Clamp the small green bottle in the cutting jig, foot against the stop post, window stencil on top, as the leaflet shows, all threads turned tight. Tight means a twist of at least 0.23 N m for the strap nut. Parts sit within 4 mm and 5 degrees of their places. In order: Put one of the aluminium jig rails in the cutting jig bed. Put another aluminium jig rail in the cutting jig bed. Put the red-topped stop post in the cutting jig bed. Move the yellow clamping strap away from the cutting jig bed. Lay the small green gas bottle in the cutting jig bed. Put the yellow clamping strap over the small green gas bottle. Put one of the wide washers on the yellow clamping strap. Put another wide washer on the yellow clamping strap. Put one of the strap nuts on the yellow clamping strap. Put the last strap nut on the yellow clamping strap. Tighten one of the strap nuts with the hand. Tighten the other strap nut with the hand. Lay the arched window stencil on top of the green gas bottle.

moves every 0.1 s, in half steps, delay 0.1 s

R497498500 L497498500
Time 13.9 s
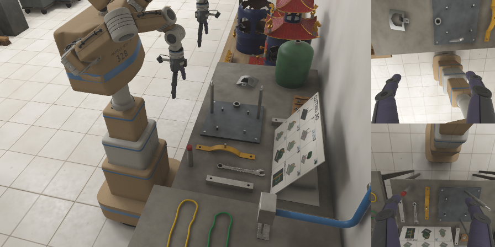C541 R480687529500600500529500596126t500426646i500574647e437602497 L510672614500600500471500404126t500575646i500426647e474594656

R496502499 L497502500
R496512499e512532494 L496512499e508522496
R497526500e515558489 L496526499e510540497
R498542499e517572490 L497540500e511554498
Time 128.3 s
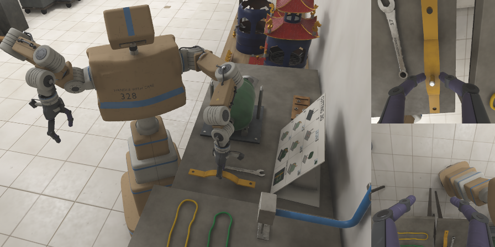C541 R374686460499600503524497597070t500456646i500543647e341617503 L521748458499600500469500405024t500519646i500479646e532661509

L473374552502500504500e499406543
L472376554e489408546
L472376554503500502500e483412552
L471378555500500503500e481416555
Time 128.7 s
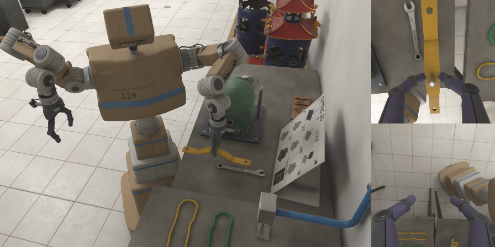C541 R374686460499600503524497597070t500456646i500543647e340617503 L516722467497600500469499405024t500519646i500479646e534641519

L469378559e475418563
L466386566499498502500e474428565
L465396568e472434568
L477432547500498500500e478456546
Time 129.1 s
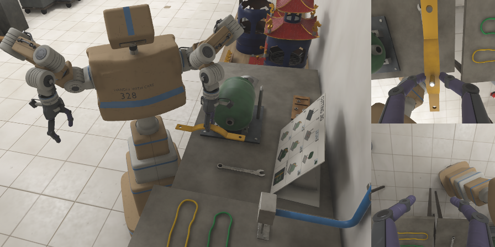C541 R374686460499600503524497597070t500456646i500543647e341617503 L509699479496600499469498405024t500519646i500479646e531624533

L491472520e485482514
Le492498497
L500496500502500501500
hold
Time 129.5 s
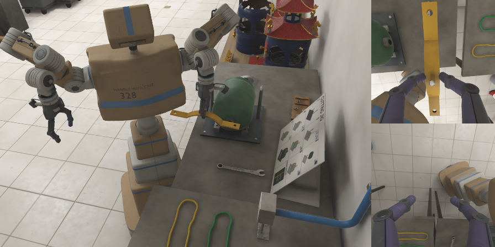C541 R374686460499600503524497597070t500456646i500543647e341617503 L506691485496600499470498405023t500519646i500479646e529619539

hold
hold
hold
hold
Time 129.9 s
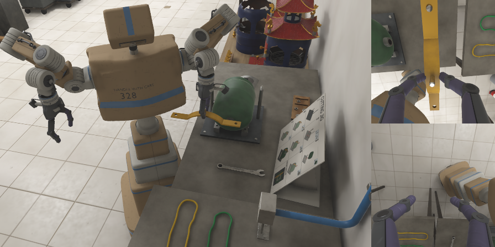C541 R374686460499600503524497597070t500456646i500543647e341617503 L506691485496600499470498405023t500519646i500479646e529619539

L500498503
hold
hold
hold
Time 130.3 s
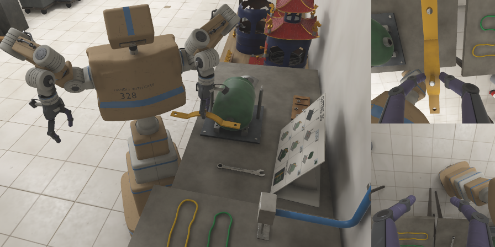C541 R374686460499600503524497597070t500456646i500543647e341617503 L506691485496600499470498405023t500519646i500479646e529619539

B499502500
B494507500
B488513500
B481520499
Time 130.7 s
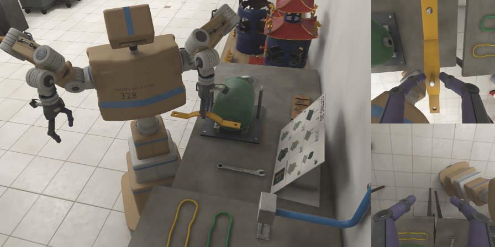C541 R374686461499600504524497597070t500456646i500543647e341617504 L507691485496600500470498405023t500519646i500479646e530619540

B475528499
B470534499
B466539499
Lt500477490i500535482 B462543499
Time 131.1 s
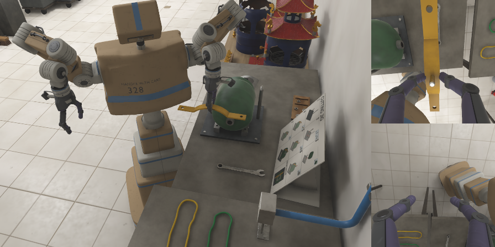C541 R382686474499600503524497597070t500456646i500543647e349616517 L515691498496600499470498405023t500519646i500479646e538619552

B459547499
B457548499
B457548499
B456549500
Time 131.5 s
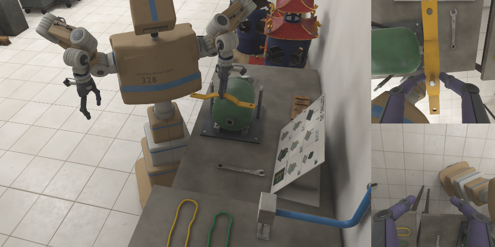C541 R396686495499600503525497597070t500456646i500543647e363617538 L529691518496600499469498405024t500519646i500479646e552619572

B458547500
B462543499
B465540499
B470535499
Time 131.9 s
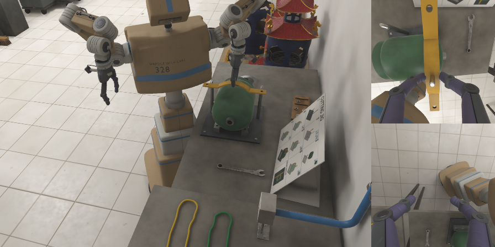C541 R411686517499600503525497597070t500456646i500543647e378617559 L543691540496600499469498405024t500519646i500479646e566619594

B474529499
B481521500
B487515500
B493508500
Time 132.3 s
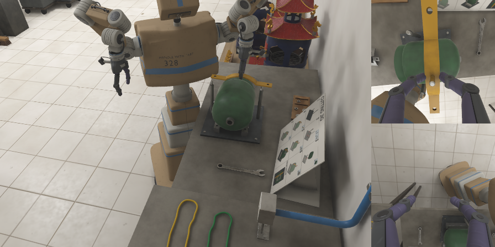C541 R420686531499600503525497597070t500456646i500543647e387617573 L553691554496600499469498405024t500519646i500479646e575619607

hold
hold
hold
hold
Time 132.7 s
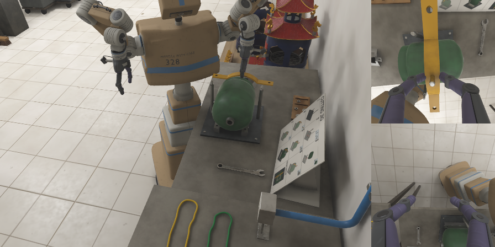C541 R421686532499600503525497597070t500456646i500543647e388617575 L554691555496600499469498405024t500519646i500479646e577619609

hold
hold
hold
L491504530501498498500
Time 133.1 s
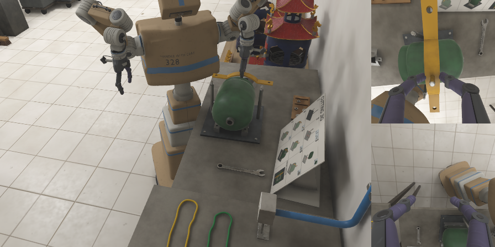C541 R421686533499600503525497597070t500456646i500543647e388617576 L554691556496600499469498405024t500519646i500479646e577619610

L480516559501494496500
L478528570502492494500
L482536563502494494500
L491526538
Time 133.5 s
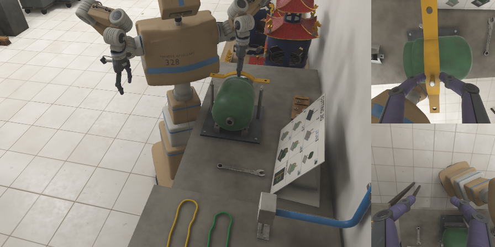C541 R421686533499600503525497597070t500456646i500543647e388617576 L551695565499600500472499404024t500519646i500479646e582620613

hold
hold
hold
L498512506502498501500
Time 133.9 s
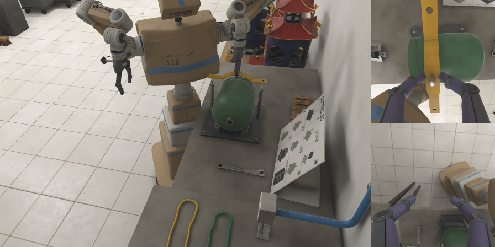C541 R421686532499600503525497597070t500456646i500543647e388617575 L550698569500600500473500404024t500519646i500479646e584621613

L498526506
L499526504
L498518503
L499512502
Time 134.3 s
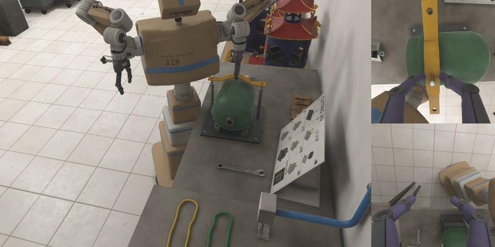C541 R421686533499600503525497597070t500456646i500543647e388617575 L550703570500600501474501403024t500519646i500479646e586623611

L500508503
L500502503
hold
hold
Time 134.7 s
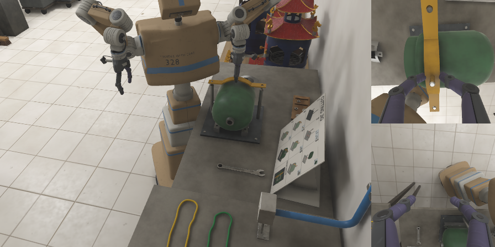C541 R421686533499600503525497597070t500456646i500543647e388617576 L550706570500600501474501403024t500519646i500479646e586625610

L499502502
L499508502499500502500
L499510502500500503500
L500506503
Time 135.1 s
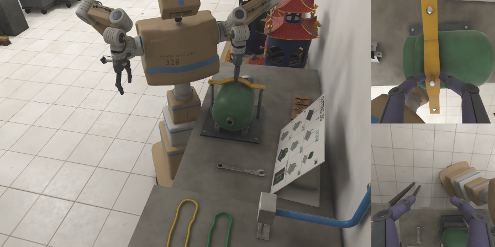C541 R421686533499600503525497597070t500456646i500543647e388617576 L549707569499600501474501403024t500519646i500479646e587625609

hold
hold
hold
L499498502t500488496i500519493
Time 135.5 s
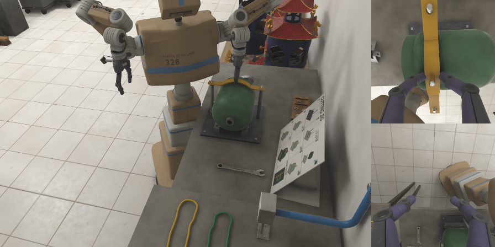C541 R421686533499600503525497597070t500456646i500543647e388617576 L549709569498600501474501403024t500519646i500479646e588626609

Lt500499500i500501500
Lt500502500i500498500
Lt500504500i500496500
L500492503t500509500i500492500
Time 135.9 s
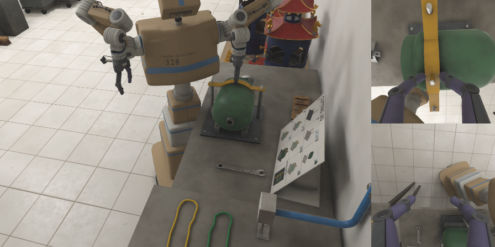C541 R421686533499600503525497597070t500456646i500543647e388617576 L549709569498600501474501403025t500520646i500478647e588626609

L500488503t500508500i500494500
L500474503
L500460503e486480517
L498446503
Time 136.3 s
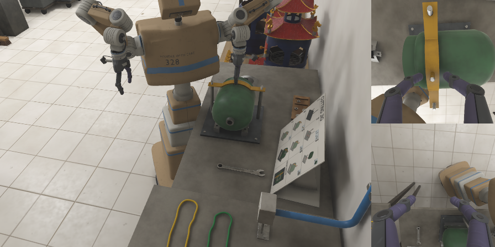C541 R421686532499600503525497597070t500456646i500543647e388617575 L549706569498600501474501403041t500529646i500471647e587625610

L498442503
L500460503
L500484503
hold
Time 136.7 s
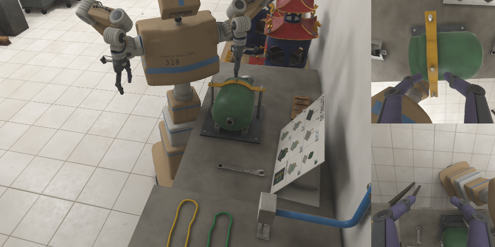C541 R421686533499600503525497597070t500456646i500543647e388617576 L549696569498600501474500403041t500529646i500471647e584621614

hold
Lt500501500
Lt500507502i500493502
Lt500521504i500479504
Lt500534502i500465502
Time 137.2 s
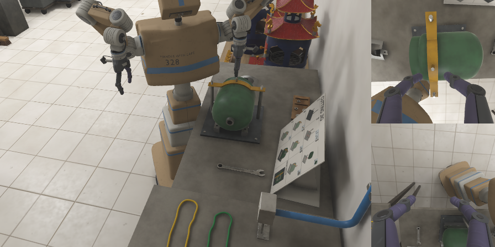C541 R421686533499600503525497597070t500456646i500543647e388617576 L549696569498600501474501403045t500531647i500470647e584621614

Lt500535498i500463498
hold
Lt500513497
hold
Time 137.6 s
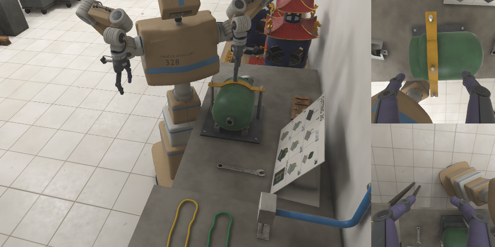C541 R421686533499600503525497597070t500456646i500543647e388617576 L549696569498600501474501403123t500570648i500430648e584621614

hold
L552502488488492506500t500494500i500505500
L605506476479484512500t500487500i500511500
L632512473475478514500i500510499
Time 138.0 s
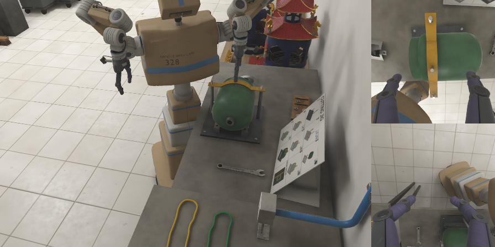C541 R420686532499600503525497597070t500456646i500543647e388617576 L553696568497600498476498403126t500574647i500428647e587622616

L632516475474476513500t500491499i500509499e579554558
L629524476475476512500t500493499i500510499e571560555
L621534477479476509500t500494500i500511500e559562544
L617554480484472508500t500494500i500512500e555574526
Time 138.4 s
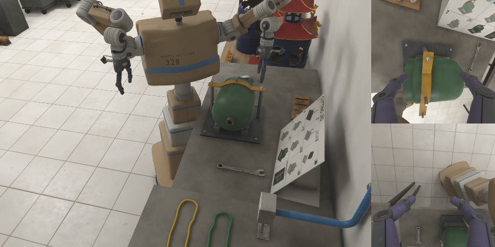C541 R421686533499600503525497597070t500456646i500543647e388617576 L579700561488597480493479403101t500560646i500442647e604633628

L608570483490468508500t500493500i500512498e544574514
L597584490497466508500t500493500i500512494
L593594497504466505500t500492500i500513487e526564494
L589594509509464501500t500492499i500512486
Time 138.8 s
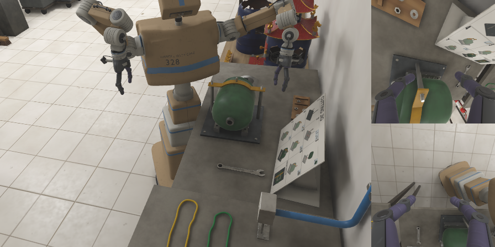C541 R421686533499600503525497597070t500456646i500543647e388617575 L602714557486595471515473405077t500551646i500458644e614648632

L587592519514464500500t500492495i500510490e513546485
L587588529517462500500t500492492i500503496e507540476
L588588538521462498500t500491489i500502499e503536468
L586582541522462496500t500489489e499534460
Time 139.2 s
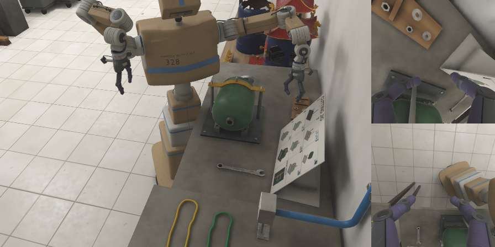C541 R421686533499600503525497597070t500456646i500543647e388617576 L621734560491597477540483410053t500541641i500471631e617658629

L585580545525462496500t500491495i500503499e494536449
L586580551526460494500t500496503i500511496e490542441
L579572551525464493500t500504503i500501500e488548438
L552546534516476492500t500501496i500498501
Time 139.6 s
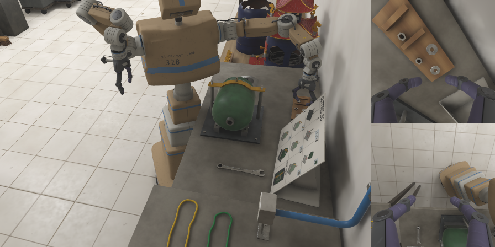C541 R421686533499600503525497597070t500456646i500543647e388617576 L639752570497600493562497422039t500530634i500474630e616666620

L518514513506490495500t500499495i500495502
Lt500497496
Lt500501500i500502499
Lt500498499i500499500
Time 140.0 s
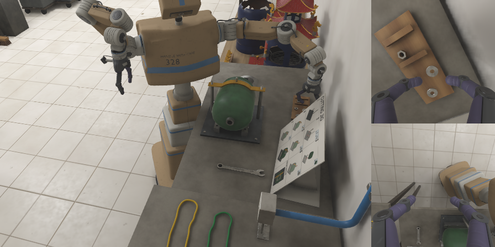C541 R421686533499600503525497597070t500456646i500543647e388616576 L647758574500600500571500429041t500530631i500473631e615670615

Li500499500
L494496501
hold
hold
